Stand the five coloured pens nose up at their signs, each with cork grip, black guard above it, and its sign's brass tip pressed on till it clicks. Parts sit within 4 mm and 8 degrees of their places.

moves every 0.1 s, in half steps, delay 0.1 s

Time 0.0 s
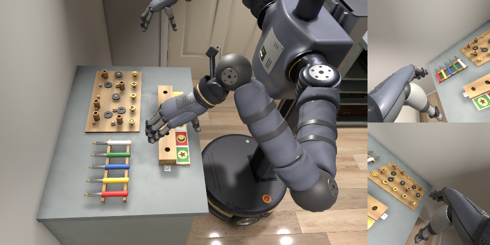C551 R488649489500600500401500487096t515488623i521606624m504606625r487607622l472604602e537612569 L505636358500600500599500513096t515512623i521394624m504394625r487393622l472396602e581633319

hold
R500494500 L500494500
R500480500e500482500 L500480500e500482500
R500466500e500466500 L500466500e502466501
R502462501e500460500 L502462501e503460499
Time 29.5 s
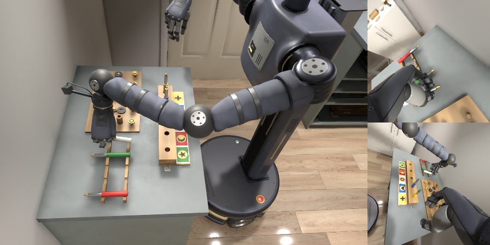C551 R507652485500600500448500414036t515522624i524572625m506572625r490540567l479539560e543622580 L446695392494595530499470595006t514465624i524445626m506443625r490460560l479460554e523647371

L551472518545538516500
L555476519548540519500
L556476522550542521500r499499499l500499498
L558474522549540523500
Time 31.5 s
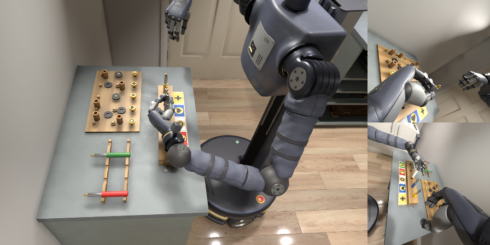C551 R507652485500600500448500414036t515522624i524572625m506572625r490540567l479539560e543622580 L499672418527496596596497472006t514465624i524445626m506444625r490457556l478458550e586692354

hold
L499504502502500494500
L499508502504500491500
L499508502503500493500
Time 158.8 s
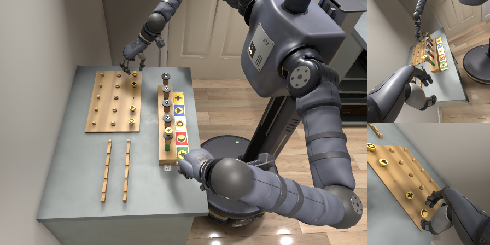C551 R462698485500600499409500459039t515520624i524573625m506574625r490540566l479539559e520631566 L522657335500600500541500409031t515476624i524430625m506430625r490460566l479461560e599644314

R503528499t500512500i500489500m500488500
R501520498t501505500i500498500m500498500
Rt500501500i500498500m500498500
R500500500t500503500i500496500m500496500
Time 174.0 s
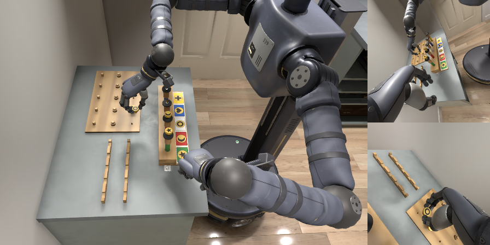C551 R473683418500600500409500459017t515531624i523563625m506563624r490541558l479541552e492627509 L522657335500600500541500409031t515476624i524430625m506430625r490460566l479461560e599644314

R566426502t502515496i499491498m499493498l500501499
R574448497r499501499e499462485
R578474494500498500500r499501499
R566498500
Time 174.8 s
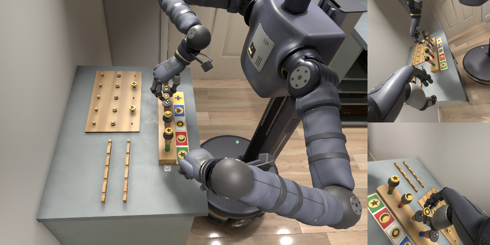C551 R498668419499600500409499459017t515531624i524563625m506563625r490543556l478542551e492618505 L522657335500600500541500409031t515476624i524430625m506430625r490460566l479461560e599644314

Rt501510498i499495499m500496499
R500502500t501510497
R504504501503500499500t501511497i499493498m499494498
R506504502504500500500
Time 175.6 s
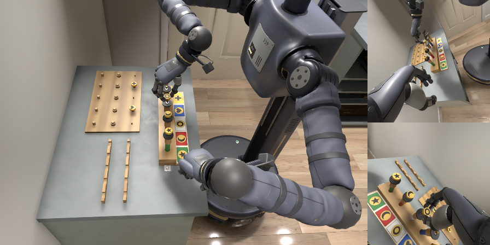C551 R499669419500600502409501459017t515531624i524563625m506563625r490543556l478542551e491619504 L522657335500600500541500409031t515476624i524430625m506430625r490460566l479461560e599644314

R499508502
R502506501
Rt502512497i499492498
R500506500t502514496m500494498
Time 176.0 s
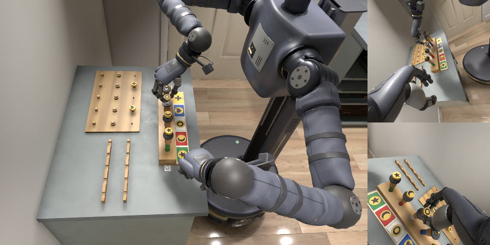C551 R499670419500600502409500459017t515531624i524563625m506562625r490543556l478542551e491619504 L523657336500600500541500409031t515476624i524430625m506430625r490460566l479461560e599644314

Rt502516495i499491497m500493497
hold
Rt502519494i498490497m500492497
R499508502t503530488i497485495m500487495r500500501
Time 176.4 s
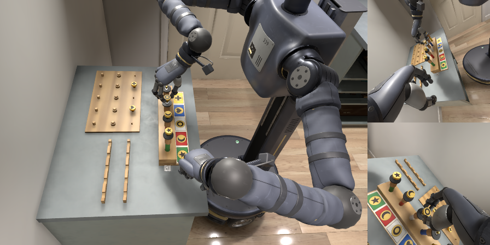C551 R499670419500600502409500459016t515531624i524562625m506562624r490543556l478542551e491619504 L523657336500600500541500409031t515476624i524430625m506430625r490460566l479461560e599644314

R501512503501496498500t504534484i497482493m500485493
R501516503m499484493
R501518503500496500500i497481493r500501500
R501520503
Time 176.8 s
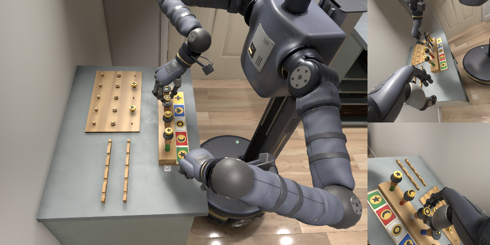C551 R499671419500600502410501457015t515533624i524562625m506562624r490543556l478542551e491620505 L523657336500600500541500409031t515476624i524430625m506430625r490460566l479461560e599644314

R501520503
R499520504
hold
hold
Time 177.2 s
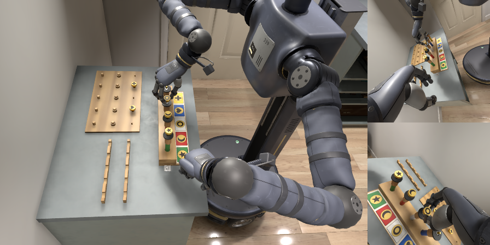C551 R499671419499600501410499456014t514533623i523563626m504562624r490543556l478542551e491621505 L523657336500600500541500409031t515476624i524430625m506430625r490460566l479461560e599644314

R501518503
Rt504529487i498482493m501486494r500500499
R499512502t504525490i498485494m501488495
R500506500t503521492i498487495m501490496
R500504500t502519494i498488497m501491497
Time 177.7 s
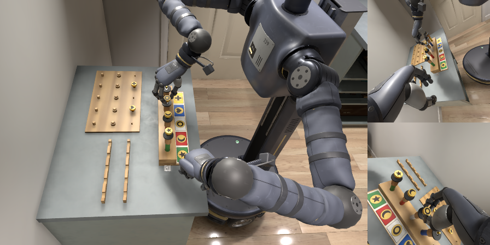C551 R499671419499600501410500456015t515533623i524563625m505562624r490543556l478542551e491620505 L523657336500600500541500409031t515476624i524430625m506430625r490460566l479461560e599644314

Rt502517495i498489497m500492497
Rt502516495i498490497m500493497
Ri498491497
Rt501512496i499494498m500495498
Rt500504499i500498499m500498499
Rt500499500i500501500m500501500
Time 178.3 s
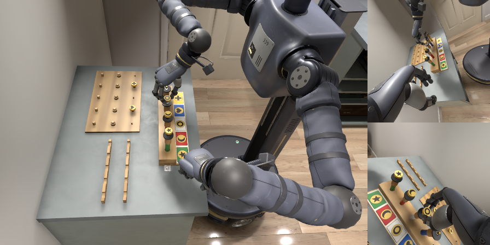C551 R499671419500600501410500456016t515531624i524563626m506562624r490543556l478542551e491620505 L523657336500600500541500409031t515476624i524430625m506430625r490460566l479461560e599644314

R499506502t500498500i500502500m500502500
Rt500497500i500503500m500503500
Rt500496500i500504500m500504500
R500500500t500495500i500505500m500505500r500498504l500498504
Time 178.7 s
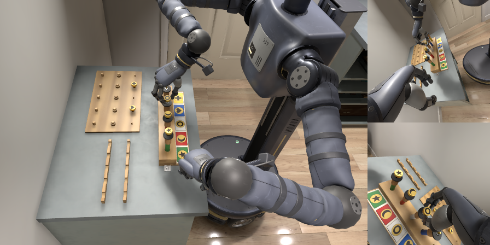C551 R499672419500600502410501456022t515528624i524566626m506565624r490543556l478542551e491621505 L522657335500600500541500409031t515476624i524430625m506430625r490460566l479461560e599644314

Rm500504501l500499503
Ri499502500r500498507l501498505
Rr500500504l500500503
R500498500r500500504l500500503
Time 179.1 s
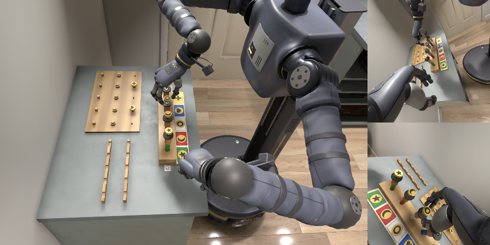C551 R499672419500600502410501456031t515524624i524570626m506569625r490541562l478540555e491621505 L522657335500600500541500409031t515476624i524430625m506430625r490460566l479461560e599644314

R502490501497500503500l500500502
R504480501495500507500r500500502
R504476501494500510500l500500501
R503478499494500510500r500499501
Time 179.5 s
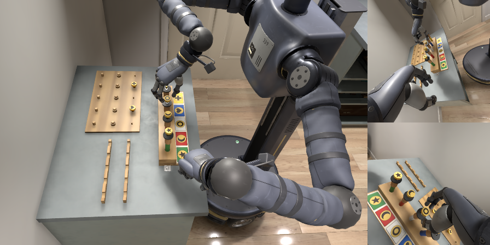C551 R499669419496600499410496456031t515524624i523570626m506570625r490541565l478540558e491620505 L522657335500600500541500409031t515476624i524430625m506430625r490460566l479461560e599644314

R502486501496500505500r500499501l501500501e501486503
Rl501499501 Le504496500
hold
hold
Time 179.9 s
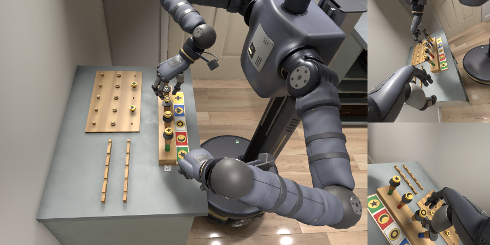C551 R499666419493600497410492456031t515524624i523570626m506570625r490540566l479539559e492617506 L522657335500600500541500409031t515476624i524430625m506430625r490460566l479461560e599644314

hold
hold
Rt500507501i500491500m501492500
Rt500510501i500487500m501488500
R500500500t500511501m500489500
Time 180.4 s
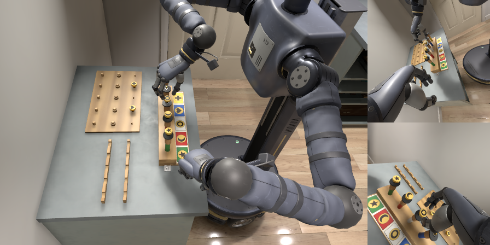C551 R499667419493600497410492456023t515527624i524565626m506565626r490540566l479539559e492617506 L522657335500600500541500409031t515476624i524430625m506430625r490460566l479461560e599644314

Rt500505500
Rm500498499
Rt500502500m500499500
Rt500502500
hold
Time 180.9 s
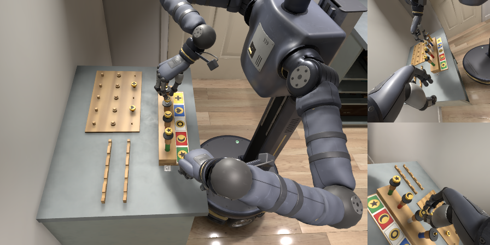C551 R499667419493600497410492456007t515535625i523557626m506557625r490540566l479539559e492617506 L522657335500600500541500409031t515476624i524430625m506430625r490460566l479461560e599644314

hold
R501504498
R501508496
R501506496
R501504498
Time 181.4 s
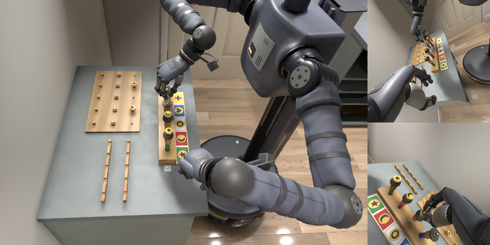C551 R500668419493600497410492456006t515536625i523557626m506557626r490540566l479539559e492618505 L522657336500600500541500409031t515476624i524430625m506430625r490460566l479461560e599644314

R499504502
R500506504
Rt500501499m500501500
R499506504
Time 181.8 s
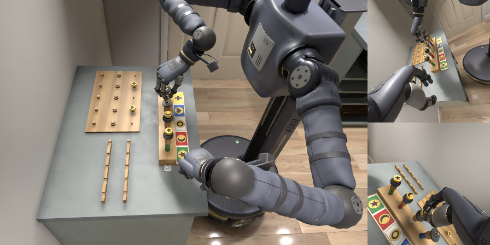C551 R500668419493600497410492456005t515536625i523557626m506556625r490540566l479539559e492618505 L523657336500600500541500409031t515476624i524430625m506430625r490460566l479461560e599644314

R499510504
R501514503
R501518503
R501522503
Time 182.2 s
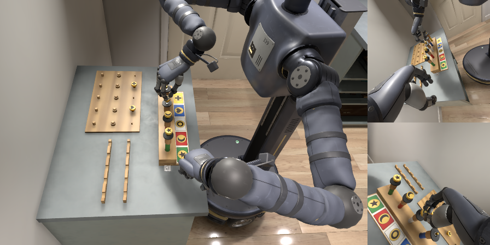C551 R500668419492600496410492456005t515537624i523557626m506557625r490540566l479539559e492618506 L523657336500600500541500409031t515476624i524430625m506430625r490460566l479461560e599644314

R499526504i500499500m500501501
R499528504
R499528504r500500499l500500499
R500526504
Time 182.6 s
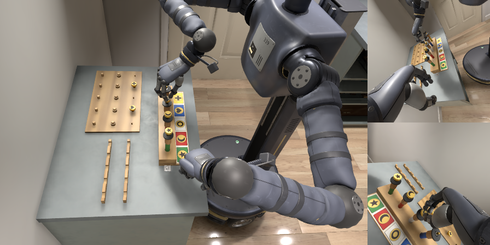C551 R500670419492600496410491456005t515537624i523557626m506557624r490540566l479539559e491619506 L523657336500600499541500409031t515476624i524430625m506430625r490460566l479461560e599644314

hold
hold
R498514499m500501501
R498502499t500496501i500503500m500505501
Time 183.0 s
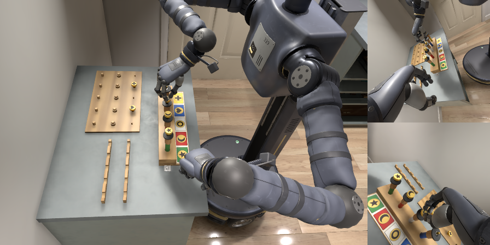C551 R500670419492600496410491456005t515537624i523557626m506557624r490540565l479539558e491619506 L523657336500600499541500409031t515476624i524430625m506430625r490460566l479461560e599644314

R498494499t500488501i500511500m500512501r500500501l500500501
R497486501t500484501i501516500m500516501
R484480507t500486500i500513500
R466480517501500498500m500506500
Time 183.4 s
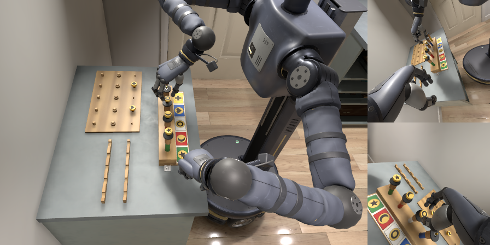C551 R499668419493600497410492456030t515525625i524570626m506570625r490540566l479539559e491619506 L522657335500600500541500409031t515476624i524430625m506430625r490460566l479461560e599644314

R438494527501502496500t500497500
R418512535502502494500
R417536536502502494500e507518554
R424554535501504496500e507524543
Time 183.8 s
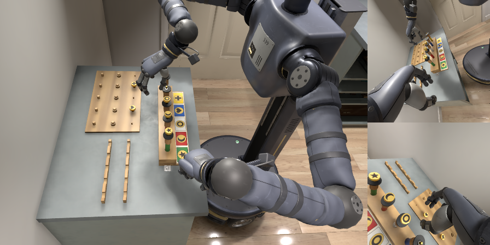C551 R484668426496600498410496457039t514519625i524574626m506574625r490540566l478539559e492619515 L522657336500600500541500409031t515476624i524430625m506430625r490460566l479461560e599644314

R435568528501504496500e506534528
R446578524e507542522
R451586522501502498500e506542517
R458586520e505540508
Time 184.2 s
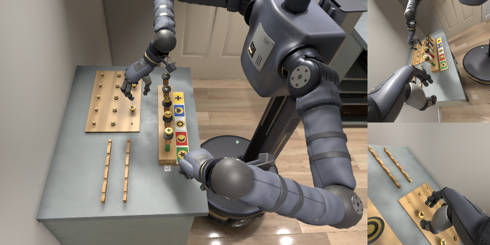C551 R471684432499600500409499459039t514520625i524574626m506574625r490540566l478539559e494626523 L522657335500600500541500409031t515476624i524430625m506430625r490460566l479461560e599643314

R473572513
R487554506500500500500
R495530502
hold
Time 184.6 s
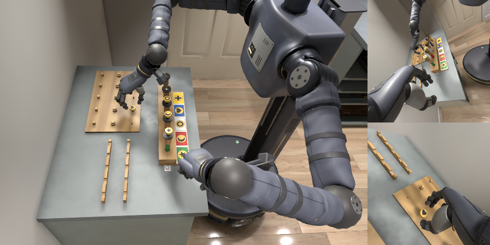C551 R465698434500600500409500459039t514520625i523574626m506574625r490540566l478539559e495634524 L522657336500600500541500409031t515476624i524430625m506430625r490460566l479461560e599644314

hold
hold
R500514500t501507500i500491500m500492500
R501526498i500488500m500488500
R501520498t500507500i500493500m500493500
